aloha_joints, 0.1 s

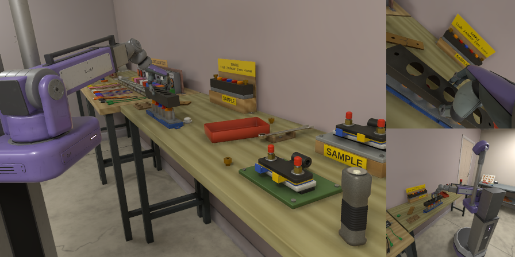R joints -79 97 81 -27 -71 49, 244 621 130, 0 0 -100, 84 54 0, 46, tips 15 14 122, 24 75 123, 7 76 123, -8 29 64, -17 31 56. Torso joints 668. Base. Camera 631 -792 387, -17 94 -29, 98 15 -8
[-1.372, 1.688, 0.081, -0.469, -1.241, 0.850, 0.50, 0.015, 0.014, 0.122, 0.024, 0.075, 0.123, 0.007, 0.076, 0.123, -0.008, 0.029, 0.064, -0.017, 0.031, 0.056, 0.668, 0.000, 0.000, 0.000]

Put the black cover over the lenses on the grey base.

[-1.372, 1.687, 0.082, -0.471, -1.244, 0.848, 0.33, 0.018, 0.045, 0.113, 0.022, 0.058, 0.120, 0.006, 0.058, 0.118, -0.008, 0.029, 0.063, -0.016, 0.031, 0.058, 0.668, 0.000, 0.000, 0.000]
